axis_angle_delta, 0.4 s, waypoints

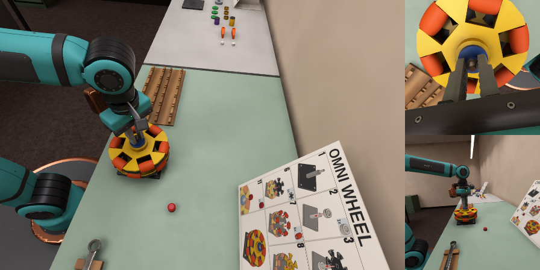R 424 73 121, 0 0 -100, -62 -79 0, 16. Camera 590 -260 581, 3 60 -80, 100 2 5

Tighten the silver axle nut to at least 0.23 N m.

position: 0.0 0.0 0.0; rotation: 0.00 0.00 -1.00 22.4; gripper: 0.0
